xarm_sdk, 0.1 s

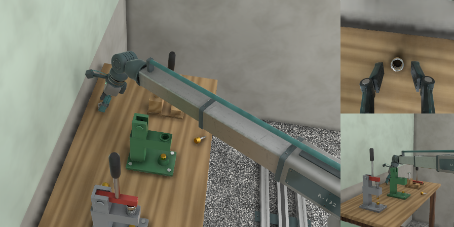R 907 -527 40, 38 6 -92, 15 -99 0, 48. Camera 570 428 1127, 5 -66 -75, -99 -15 6
arm.set_servo_cartesian([907.4, -527.3, 40.3, -180.0, -22.9, 8.9])
arm.set_gripper_position(423)

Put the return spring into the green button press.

arm.set_servo_cartesian([913.2, -526.7, 25.8, -180.0, -22.9, 8.9])
